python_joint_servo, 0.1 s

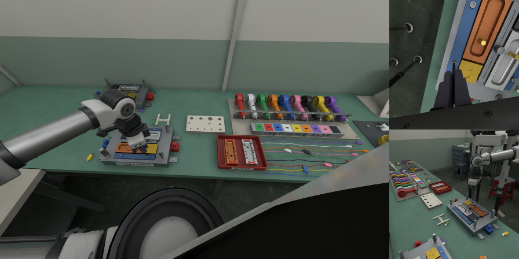R joints -78 108 87 136 75 80 -152, 569 50 113, 0 0 -100, 100 9 0, 4. Torso joints 601. Base. Head -22 52. Camera 240 -28 585, 57 -23 -79, -38 -93 0
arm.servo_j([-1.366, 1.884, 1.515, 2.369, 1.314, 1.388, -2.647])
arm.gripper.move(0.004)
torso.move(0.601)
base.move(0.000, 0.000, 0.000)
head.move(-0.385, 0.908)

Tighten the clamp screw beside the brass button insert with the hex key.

arm.servo_j([-1.364, 1.881, 1.527, 2.371, 1.325, 1.382, -2.650])
arm.gripper.move(0.000)
